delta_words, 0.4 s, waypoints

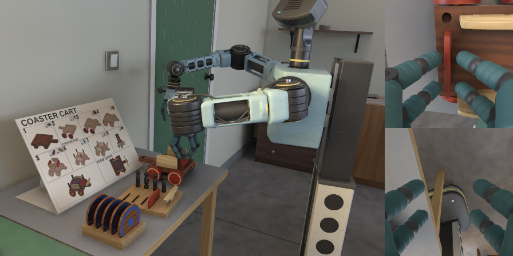R -70 375 1419, -1 100 1, 56 0 83, 47, tips 19 -32 131, 19 32 131, -19 31 131, -19 -31 131. L -4 438 1119, 4 100 -1, -94 4 34, 14, tips 19 15 131, 19 -15 131, -19 -15 131, -19 15 131. Base. Camera 533, 2 28 96, 100 -5 0

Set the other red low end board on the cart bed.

R right 0 close 1i500500500m500500500r500500500 L left 20 up 40 near 51 tipleft 1 open 1t500500500i500499500m500500500r500501500 B500500500
